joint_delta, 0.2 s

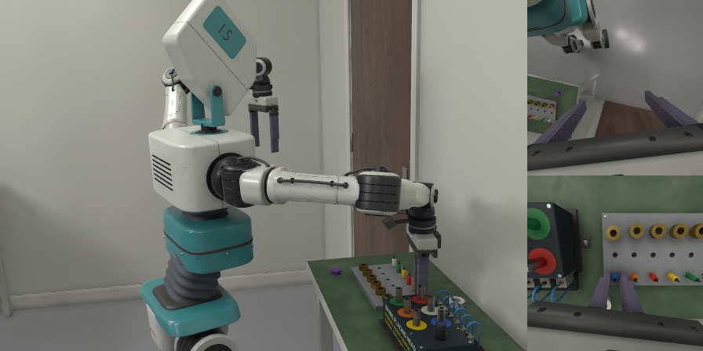R joints 93 59 -108 93 -89 75 -116, 478 -353 30, 0 0 -100, 50 87 0, 20. L joints -21 132 50 108 133 -94 46, 360 255 343, 0 0 -100, 0 100 0, 128. Torso joints 391. Base. Camera -417 -1294 652, 43 87 -23, 89 -45 -5

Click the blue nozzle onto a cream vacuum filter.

R500500500500500501503480 B500500500
